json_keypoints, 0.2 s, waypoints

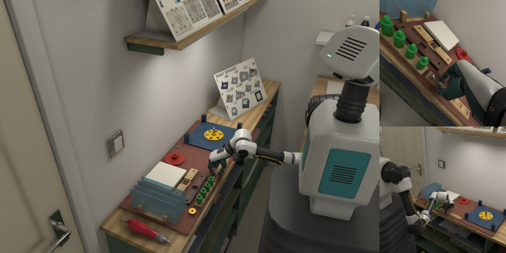R 383 -296 33, 0 0 -100, 100 7 0, 8, tips 15 31 124, 15 64 125, 7 44 74, -10 40 66, -21 39 60. Base. Camera 192 762 970, 24 -81 -54, -96 -28 -1
{"arm": {"points": [382.5, -295.5, 152.8, 368.9, -296.5, 32.8, 396.6, -294.6, 32.9], "thumb": [15.4, 30.9, 124.2], "index": [15.3, 63.5, 125.2], "middle": [6.5, 43.8, 74.0], "ring": [-9.7, 40.2, 66.0], "little": [-21.2, 39.1, 59.8]}, "base": [0.0, 0.0, 0.000]}

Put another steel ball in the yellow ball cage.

{"arm": {"points": [382.6, -295.4, 152.9, 371.4, -296.2, 32.8, 394.3, -294.6, 32.9], "thumb": [14.3, 34.0, 124.2], "index": [15.3, 59.5, 125.2], "middle": [6.5, 43.9, 74.1], "ring": [-9.7, 40.2, 66.6], "little": [-20.5, 39.0, 59.2]}, "base": [0.0, 0.2, 0.000]}
